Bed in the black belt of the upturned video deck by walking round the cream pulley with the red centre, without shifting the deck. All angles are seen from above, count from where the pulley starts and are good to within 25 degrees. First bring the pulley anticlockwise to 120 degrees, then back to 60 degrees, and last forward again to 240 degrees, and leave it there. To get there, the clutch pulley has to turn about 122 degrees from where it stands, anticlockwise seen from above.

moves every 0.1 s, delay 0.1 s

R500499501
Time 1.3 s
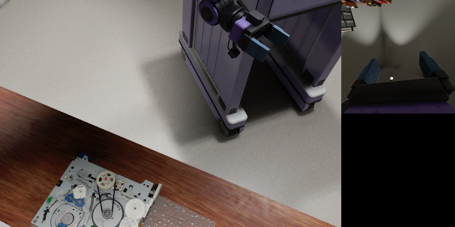C557 R566644392571506430567523570094e525537447

R497499498500501503500
R491500493500502507500
R482500487500503512500
R473502480501505517500
R465502474501506522500
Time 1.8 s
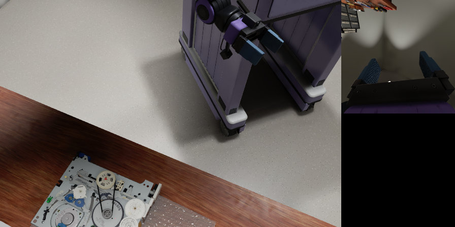C557 R559645386566519427565534567094e528533446

R460502470502506527500
R457502469503505529500
R456503468504504529500
R455503468505503529500
R455502468506502529500
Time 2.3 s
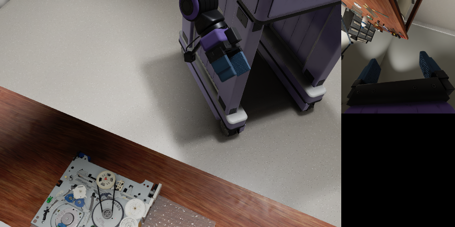C557 R535647368541551425545560566094e539525440

R456502469507500529500
R456502469508499529500
R455503469510499529500
R455503470511498528488
R456504470512497527500
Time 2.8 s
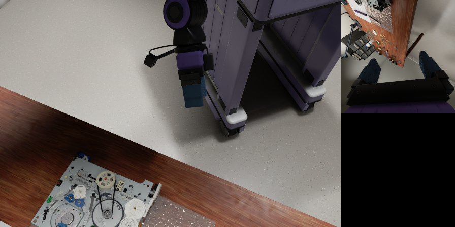C557 R511649351509576436510563577091e550527429

R455505470514497526479
R455505471515496525500
R456506471516496525488
R456507471517495524500
R457508470518495523500
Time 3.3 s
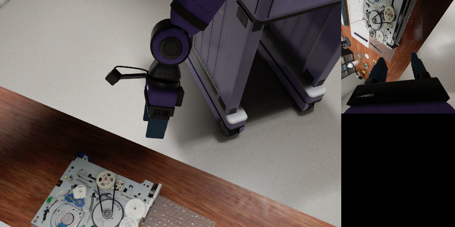C557 R486654334475588459478536591058e565546405

R460508474518496521500
R468509477517496518500
R475508483514497513500
R483508488510498509500
R489505494506499506500
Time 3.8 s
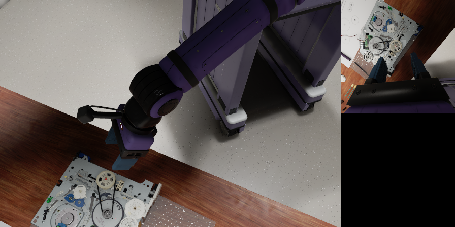C557 R470658323453586481466503594058e570579394

hold
hold
R500499502
hold
R495505497499500502500
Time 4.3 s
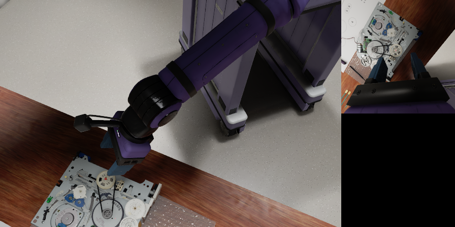C557 R468660322451585482466500594058e569582393

R487513491498499506500
R482520489498499506500
R482522489
R487521493499500501500
R494517497
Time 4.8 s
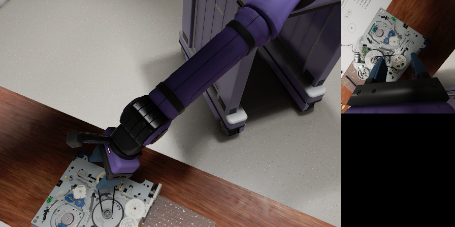C557 R460670317446582480465500594058e559599397

R498509499
hold
hold
R501498501
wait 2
R501497502
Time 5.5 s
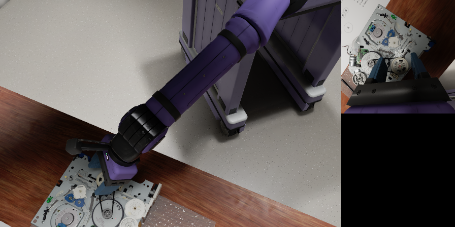C557 R460673316446581480465500594058e556603399

R501496502
R501496502
R501498502
hold
hold
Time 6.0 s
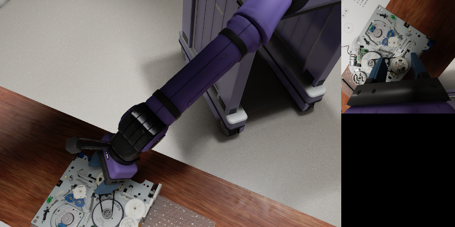C557 R460672316446582480465500594058e557602398

R500500501500500500472
R499501501500500500465
R499502502
hold
R501499501
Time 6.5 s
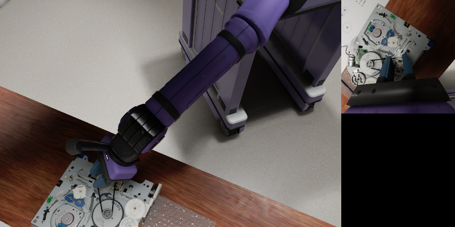C557 R460674316446582480465500594023e556603399

R501498501500500500488
hold
hold
hold
R500498501500496500500
R501498500500491500500
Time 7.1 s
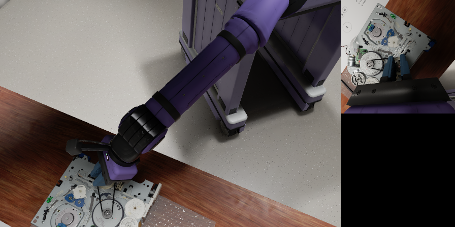C557 R460674316446582479463500593014e556603399

R501498500500487500500
R501498500500484500500
R501498500500483500500
R501498500500482500500e491485505
R501498500500481500500e488487507
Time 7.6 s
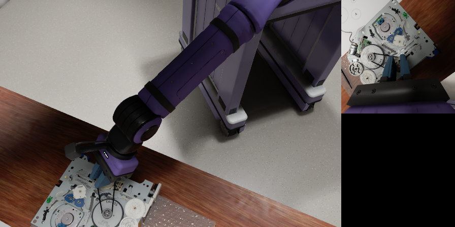C557 R460674315455582464438500578014e554594400

R501499501500481500500
R502499501500481500500
R502499501500481500500
R502499501500481500500
R502499501501481500500
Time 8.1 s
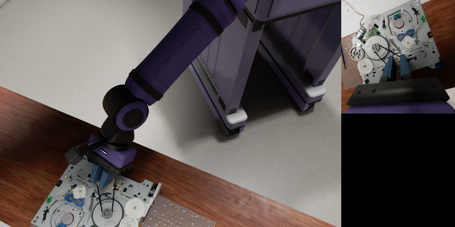C557 R461673314470581450414500551014e544589406

R502500501501481500500
R502500501500481500500
R502500502500482500500
R502500502500483500500
R502500502501487500500
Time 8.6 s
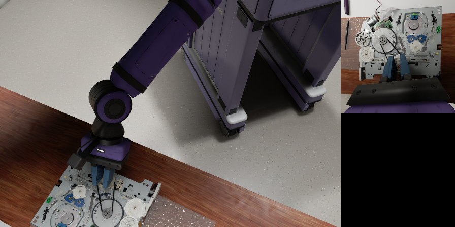C557 R462673314489581443402500519014e536594412

R501500502501490500500
hold
hold
R501500502500500500500
hold
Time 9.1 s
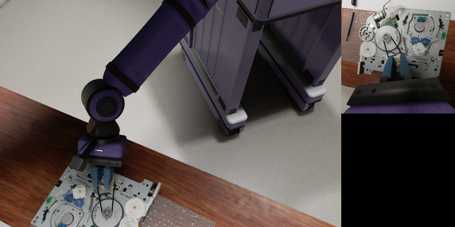C557 R462673314494581442401500510014e534597414

hold
R500500502500500500509
hold
hold
hold
R501499502500500500510
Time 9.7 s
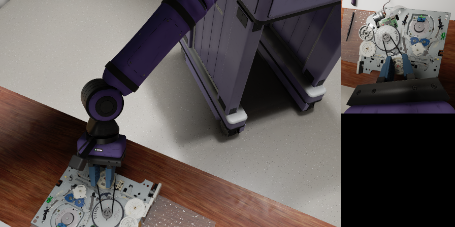C557 R462673314494581442401500510023e534598414

R502497502
R502494501500501500500
R500492501500507500500
R498493502500513500500
R498495502500519500500
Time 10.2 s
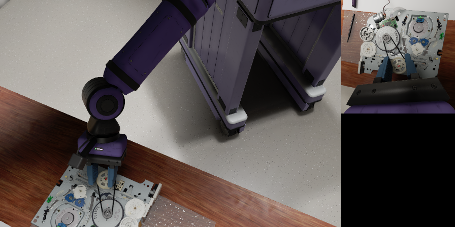C557 R462672314490581443401500517032e536592412

R498497502500525500500
R498498502500529500500
R497498503500531501500
R497498503500532501500
R498497503500532500500
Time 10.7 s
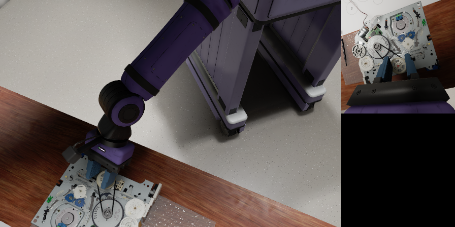C557 R460671315464582455422500563032e549589402

R499498503499530500500
R500500503500527501500
R500501503500521501500
R501501502500514501500
R500500503500508500500
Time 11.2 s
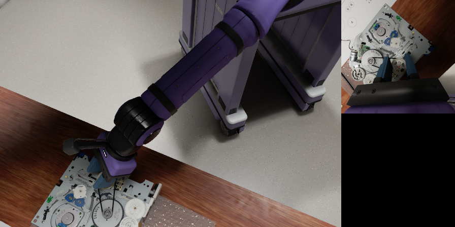C557 R459672316447582477459500591032e557601398

hold
R500498502
R501498501
R501498501500500500497
R501500500
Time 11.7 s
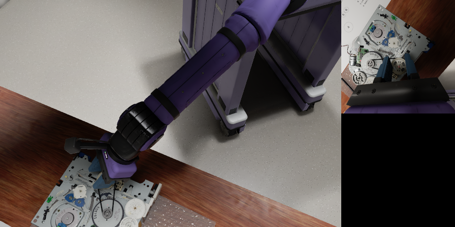C557 R459672316446582479464500593031e556602399

R502502500499500500493
R501502501
R501500501
hold
R501499501500500501488
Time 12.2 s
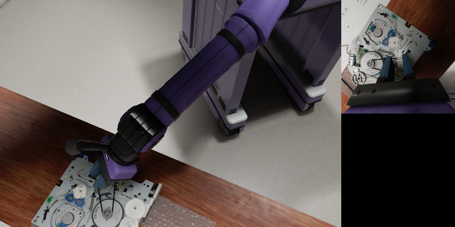C557 R460674316446582479464500593023e556603399

hold
R501498501500499500500
R501498501500496500500
R501498501500492500500
R501498500500488500500
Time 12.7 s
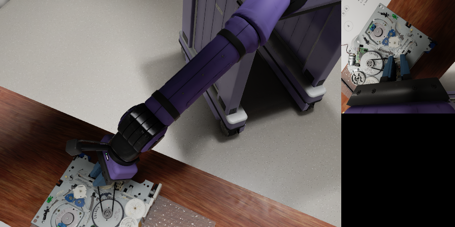C557 R460674316447581476460500592014e557601398

R501498500500485499500
R501498500501483499500e493487503
R502498500501482500500
R502499500500482500500
R502498501500482500500
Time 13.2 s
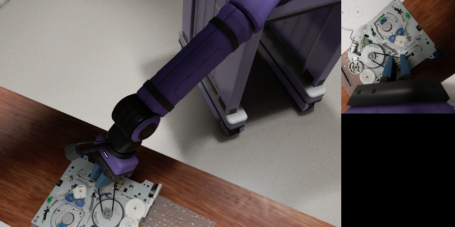C557 R460674315456582462435500576014e553593400

R502498501500482500500
R502498501500482500500
R502499501501482500500
R502499501501482500500
R502498501500481500500
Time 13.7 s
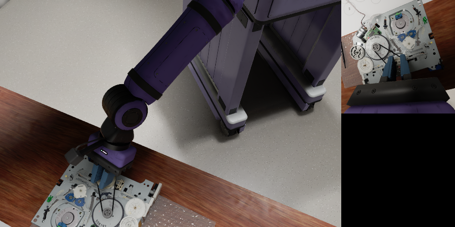C557 R462674314472582450413500550014e543589407

R502498501500482500500
R502498501500483501500
R502498502500484501500
R502499502501487500500
R501499502501491500500
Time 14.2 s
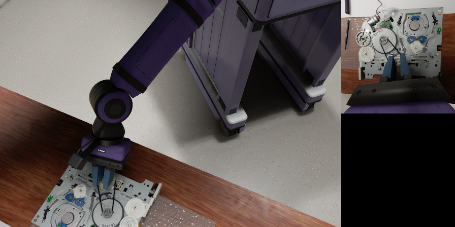C557 R462673314489581443402500520014e536594412

hold
R500499502500499500500
hold
hold
hold
